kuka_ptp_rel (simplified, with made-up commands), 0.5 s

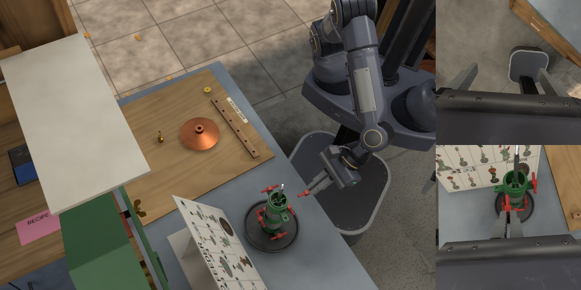R joints -42 46 -6 91 120 -58 -73, 537 -22 239, 51 -36 -78, -57 -82 0, 6. L joints -7 12 -10 98 -19 70 5, 423 284 301, 0 0 -100, 0 -100 0, 110. Torso joints 585. Base. Camera 1114 30 1306, -45 -27 -85, -53 85 0

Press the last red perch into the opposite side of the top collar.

R: PTP_REL {A1 5.34, A2 6.39, A3 -0.35, A4 -9.59, A5 -1.35, A6 1.62, A7 -4.23}
R: GRIP(0.0)
L: PTP_REL {A1 0.01, A2 -0.05, A3 -0.01, A4 0.02, A5 0.00, A6 0.01, A7 -0.02}
